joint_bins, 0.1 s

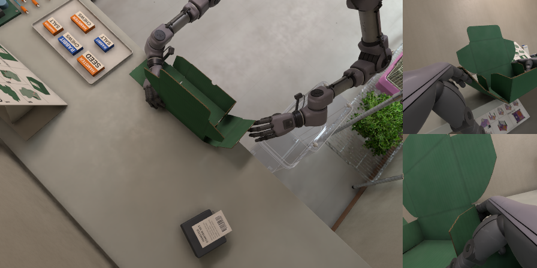R joints 16 -1 78 76 -47 -22, 608 -49 880, 17 89 -42, 93 0 38, 81, tips 24 -16 122, 23 79 125, 5 80 125, -14 87 122, -25 30 74. L joints -18 42 116 91 -24 -30, 460 273 915, 39 -58 -72, -79 19 -58, 96, tips 15 15 122, 25 -99 126, 5 -100 125, -16 -100 122, -39 -98 105. Torso joints 477. Base. Camera 975 252 1961, -31 -10 -95, -64 76 13

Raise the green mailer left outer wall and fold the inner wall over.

128 128 128 128 128 128 218 128 128 128 128 128 128 128 128 128 128 128 128 128 128 128 126 107 136 95 129 159 234 128 125 128 128 128 128 128 129 128 128 130 128 128 128 128 128 128 128 128
